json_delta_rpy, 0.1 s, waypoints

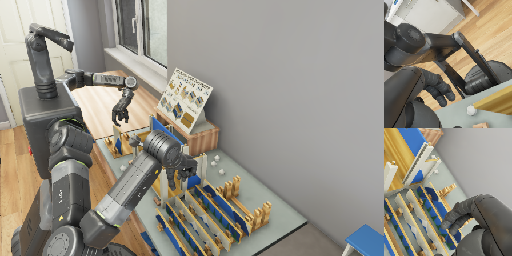R 265 -427 1161, 1 1 -100, 87 50 1, 36, tips 15 22 124, 24 72 126, 6 72 125, -10 40 66, -21 39 59. L 331 305 1010, 6 -21 -98, 96 28 0, 36, tips 15 -21 124, 24 -72 125, 6 -72 125, -10 -40 66, -21 -39 59. Base. Camera -61 -988 1719, 48 73 -49, 85 -53 4

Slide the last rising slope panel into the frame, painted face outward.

{"right": {"position": {"x": -0.1, "y": 0.4, "z": 0.4}, "thumb": {"thumb_x": 0.1, "thumb_y": 0.0, "thumb_z": 0.0}, "index": {"index_x": -0.5, "index_y": 0.5, "index_z": 0.0}, "middle": {"middle_x": 0.0, "middle_y": 1.0, "middle_z": 0.0}, "ring": {"ring_x": 0.0, "ring_y": 0.0, "ring_z": -0.2}, "little": {"little_x": 0.1, "little_y": 0.1, "little_z": 0.0}}, "left": {"position": {"x": -18.5, "y": 55.2, "z": -30.6}, "rotation": {"roll": -1.0, "pitch": -0.3, "yaw": -8.7}, "thumb": {"thumb_x": 0.2, "thumb_y": -0.4, "thumb_z": 0.0}, "index": {"index_x": 0.0, "index_y": 0.2, "index_z": 0.0}, "middle": {"middle_x": -0.6, "middle_y": -0.2, "middle_z": 0.0}, "ring": {"ring_x": 0.0, "ring_y": 0.0, "ring_z": -0.8}, "little": {"little_x": 0.5, "little_y": 0.7, "little_z": 0.0}}, "base": {"forward": 0.1, "left": 0.3, "turn_left": 0.0}}
